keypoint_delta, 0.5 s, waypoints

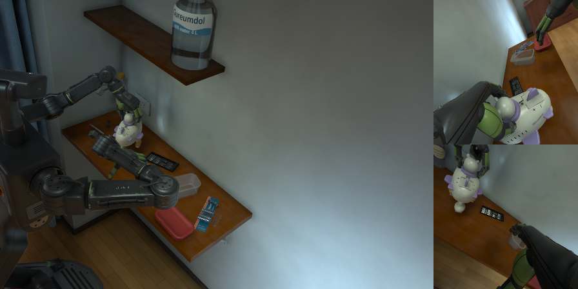R -209 1113 1157, -2 100 4, 72 -1 69, 96, tips 14 -26 114, 21 121 114, 4 121 116, -13 122 112, -28 117 92. L -246 1083 1454, 2 100 -1, -96 2 29, 44, tips 14 -18 124, 24 -77 126, 6 -75 124, -10 -43 56, -22 -42 50. Base. Camera 1271, 9 62 78, 99 -14 0

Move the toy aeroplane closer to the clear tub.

R500500500t501499500i500501500m500501500r500499500l500501499 L506506403517500472491500528t505462487i498524494m500515496r500500500l500500500 B500500500
